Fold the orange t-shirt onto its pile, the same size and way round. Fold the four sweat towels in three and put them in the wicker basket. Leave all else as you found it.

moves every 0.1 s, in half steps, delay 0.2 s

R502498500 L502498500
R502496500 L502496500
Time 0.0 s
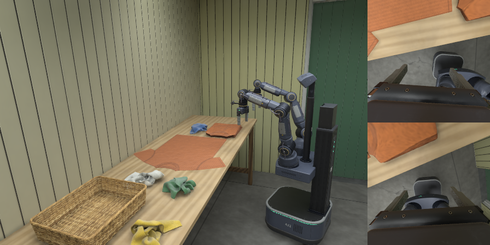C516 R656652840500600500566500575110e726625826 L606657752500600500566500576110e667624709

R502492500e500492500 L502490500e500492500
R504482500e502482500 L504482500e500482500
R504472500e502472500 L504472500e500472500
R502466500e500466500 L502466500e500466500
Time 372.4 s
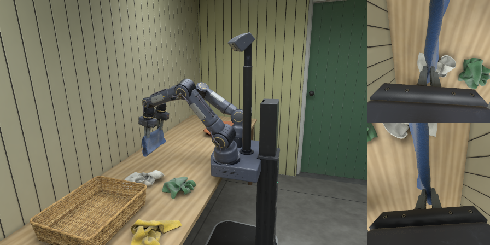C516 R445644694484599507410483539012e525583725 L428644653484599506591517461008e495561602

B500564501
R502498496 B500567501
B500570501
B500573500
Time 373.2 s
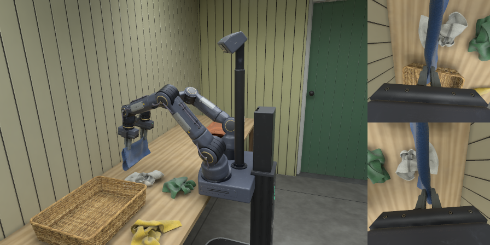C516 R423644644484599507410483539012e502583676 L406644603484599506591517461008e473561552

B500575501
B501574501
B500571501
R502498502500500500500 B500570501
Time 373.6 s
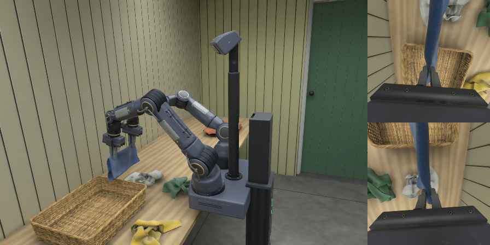C516 R410644615484599507409483539012e489583646 L393644574484599506591517462008e460561523

B500568501
B501564500
R504500502 B501559500
B500554500
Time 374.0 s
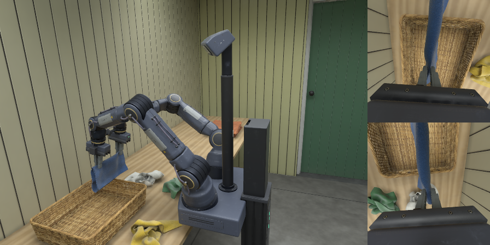C516 R398644588484599507409483538012e477583620 L382644547484599506591517462008e449561496

B500548501
B500542501
B500536501
B500530500
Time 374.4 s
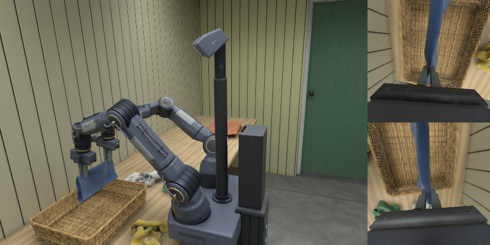C516 R389644566485599507409483538012e468583599 L372644525485599506591517462008e439561475

B500524500
R502498502 B500517500
B500510500
hold
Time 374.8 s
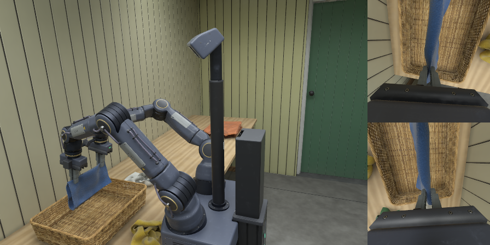C516 R383644554484599507409483538012e463583587 L367644513484599506591517462008e434561463

hold
hold
hold
hold
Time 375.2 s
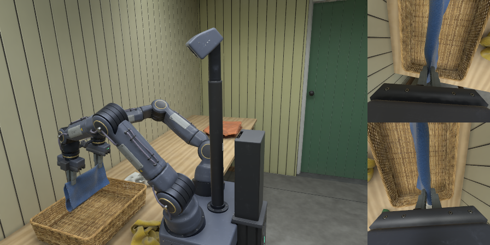C516 R382644552484599507409483538012e461583584 L366644511484599506591517462008e433561461

hold
hold
hold
hold
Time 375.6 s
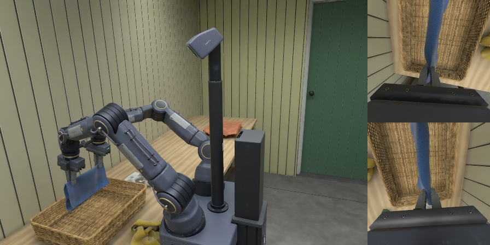C516 R382644552484599507409483538012e461583584 L366644511484599506591517462008e433561461

hold
R508500499 L508500499
R514500497 L514500497
R522502494 L520502493
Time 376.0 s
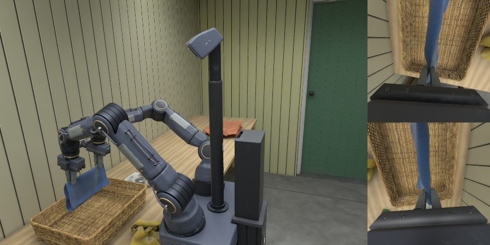C516 R382644552484599507409483538012e461583584 L366644511484599506591517462008e433561461

R527504490500500498500 L525504490500502498500
R533508488498500496500 L531508490
R535510487 L533510490498500498500
R539512487498500498500 L537512487498500498500
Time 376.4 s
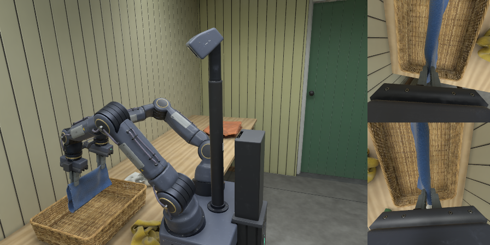C516 R387645551485599507409484538012e463582586 L370645510485599506591516462008e435559459

R543516485498500496500 L541516487500500496500
R545520485 L541520485500502496500
R541522485500500496500 L539522485500502496500
R539522487 L537524487
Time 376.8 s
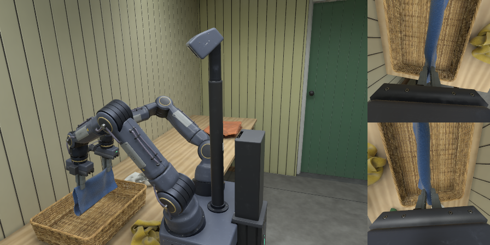C516 R395649548487599505409486539012e466580588 L378648507487599505591514462008e438557457

R535524487498500496500e505504512 L535526487498500496500
R531524488e501508512 L531526490
R529528490498500496500 L531528490498502496500
R529532490498500496500 L529530490500502496500
